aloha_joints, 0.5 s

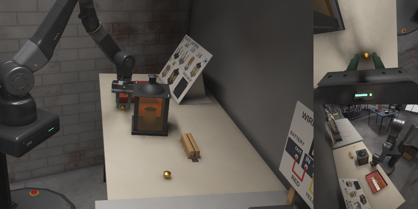R joints -63 47 93 0 39 -50, 337 390 24, 0 0 -100, -92 -38 0, 42. Torso joints 430. Base. Camera 1028 -965 738, -33 85 -42, 92 39 8
[-1.091, 0.826, 1.629, -0.006, 0.683, -0.868, 0.38, 0.430, 0.000, 0.000, 0.000]

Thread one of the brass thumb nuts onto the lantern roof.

[-1.091, 0.844, 1.629, -0.006, 0.666, -0.868, 0.02, 0.430, 0.000, 0.000, 0.000]
